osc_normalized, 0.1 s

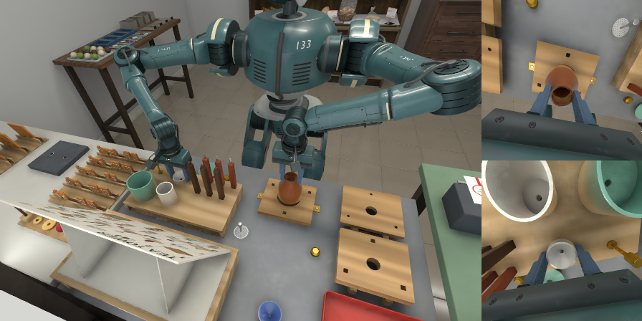R 370 -302 781, 0 0 -100, -2 -100 0, 53. L 331 87 844, 0 1 -100, -1 -100 -1, 40. Base. Camera 851 144 1418, -66 -28 -69, -32 94 -7

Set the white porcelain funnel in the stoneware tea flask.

[0.000, 0.000, 0.000, 0.000, 0.000, 0.000, 0.24, -0.008, -0.005, 0.000, 0.000, 0.000, 0.000, 0.48, 0.000, 0.000, 0.000]
